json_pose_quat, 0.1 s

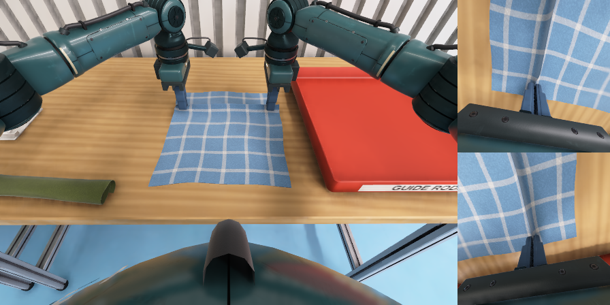R 582 -109 26, 1 1 -100, 100 -2 1, 3. L 586 121 25, -1 -1 -100, -100 2 1, 3. Base. Head 0 49. Camera 108 0 375, 66 0 -75, 0 -100 0
{"right": {"position": [0.582, -0.109, 0.026], "rotation": [0.001, -0.715, -0.699, -0.006], "gripper": 0.003}, "left": {"position": [0.586, 0.121, 0.025], "rotation": [0.005, 0.701, -0.714, 0.000], "gripper": 0.003}, "base": [0.000, 0.000, 0.000], "head": [0.000, 0.849]}

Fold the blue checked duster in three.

{"right": {"position": [0.580, -0.109, 0.029], "rotation": [0.000, -0.715, -0.699, -0.005], "gripper": 0.005}, "left": {"position": [0.585, 0.121, 0.029], "rotation": [0.004, 0.701, -0.713, 0.000], "gripper": 0.006}}
